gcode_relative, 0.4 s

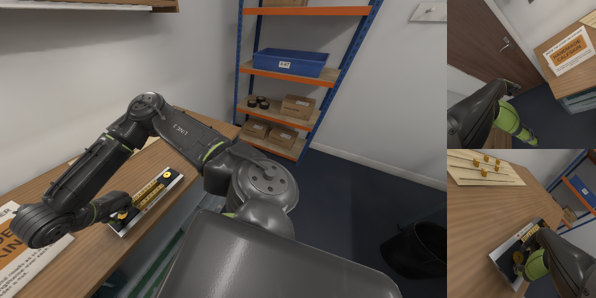R 437 -169 47, 0 1 -100, 16 -99 -1, 13, tips 14 27 124, 15 66 125, 6 44 64, -10 41 58, -21 41 52. L 350 353 345, 0 0 -100, -100 0 0, 96, tips 15 12 123, 21 -106 124, 4 -106 125, -13 -107 122, -28 -104 102. Base. Head -70 42. Camera 50 -77 536, 25 -70 -67, -94 -34 0

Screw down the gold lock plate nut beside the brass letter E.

T1 G91 G1 X-0.3 Y0.2 Z0.0 A-0.2 B-0.2 C-9.1 S0.0
T1 M100 (thumb) 1.1 0.7 -0.2
T1 M100 (middle) 0.1 1.0 -1.5
T1 M100 (ring) -0.9 2.5 -2.1
